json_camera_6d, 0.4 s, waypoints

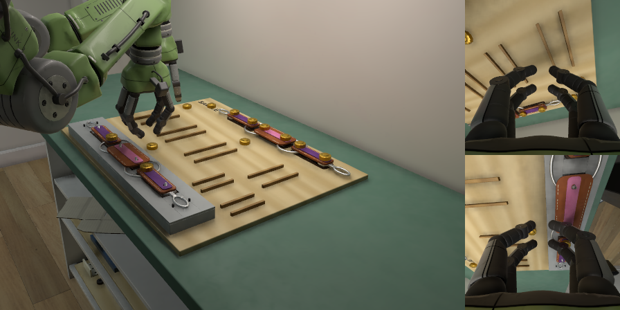R -184 -61 942, -11 83 55, -84 22 -50, 20, tips 19 -18 147, 18 18 147, -18 17 147, -18 -18 147. L -158 -152 1135, 10 89 44, -18 -42 89, 18, tips 18 17 147, 18 -17 147, -18 -18 147, -18 18 147. Base. Camera 442, 2 -90 -43
{"right": {"position": [-0.184, -0.061, 0.942], "rotation": [0.538, 0.520, -0.664, -0.835, 0.222, -0.503], "gripper": 0.020, "thumb": [0.019, -0.018, 0.147], "index": [0.018, 0.018, 0.147], "middle": [-0.018, 0.017, 0.147], "ring": [-0.018, -0.018, 0.147]}, "left": {"position": [-0.158, -0.152, 1.135], "rotation": [-0.980, 0.166, -0.114, -0.175, -0.422, 0.890], "gripper": 0.018, "thumb": [0.018, 0.017, 0.147], "index": [0.018, -0.017, 0.147], "middle": [-0.018, -0.018, 0.147], "ring": [-0.018, 0.018, 0.147]}, "base": [0.000, 0.000, 0.000]}

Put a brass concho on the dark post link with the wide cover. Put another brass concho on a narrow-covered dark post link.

{"right": {"position": [-0.192, -0.072, 1.001], "rotation": [0.568, 0.535, -0.626, -0.812, 0.238, -0.533], "gripper": 0.019, "thumb": [0.019, -0.017, 0.147], "index": [0.018, 0.018, 0.147], "middle": [-0.018, 0.018, 0.147], "ring": [-0.018, -0.018, 0.147]}, "left": {"position": [-0.111, -0.183, 1.238], "rotation": [-0.937, 0.239, -0.255, -0.336, -0.409, 0.849], "gripper": 0.018, "thumb": [0.019, 0.018, 0.147], "index": [0.018, -0.017, 0.147], "middle": [-0.018, -0.018, 0.147], "ring": [-0.018, 0.017, 0.147]}, "base": [0.000, 0.000, 0.000]}
